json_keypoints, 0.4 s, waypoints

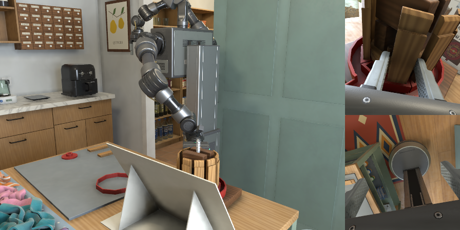R 450 -11 522, 0 0 -100, 0 -100 0, 110. L -456 434 111, -66 70 -26, 73 68 0, 39. Base. Camera -1176 1288 563, 69 -69 -22, -71 -71 0
{"right": {"points": [449.5, -11.0, 641.6, 449.7, 54.2, 521.7, 449.8, -75.8, 521.5]}, "left": {"points": [-377.0, 349.6, 141.9, -434.8, 454.4, 111.0, -477.8, 414.0, 110.9]}, "base": [0.0, 0.0, 0.000]}

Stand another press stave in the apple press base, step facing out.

{"right": {"points": [449.4, -11.0, 641.7, 449.5, 54.2, 521.8, 449.6, -75.8, 521.6]}, "left": {"points": [-364.0, 338.5, 152.7, -422.6, 442.6, 121.0, -465.3, 401.8, 120.9]}}
